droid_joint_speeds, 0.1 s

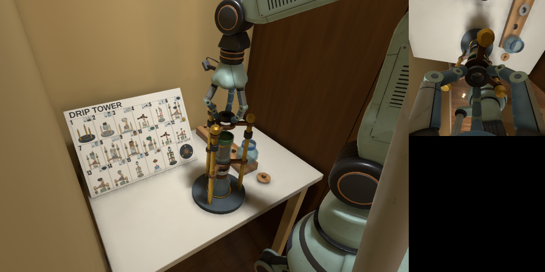R joints -2 -12 115 0 67 132, 321 10 324, 0 0 -100, -65 -76 0, 42, tips 0 -28 146, 25 15 146, -27 15 146. Torso joints 217. Base. Camera 15 539 659, 48 -67 -56, -80 -60 4

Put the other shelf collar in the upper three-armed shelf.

[0.00, 0.02, 0.04, 0.00, -0.06, 0.00, 0.81, 0.000, 0.000, 0.000, 0.000, 0.000, 0.000, 0.000, 0.000, 0.000, 0.000, 0.000, 0.000, 0.00]
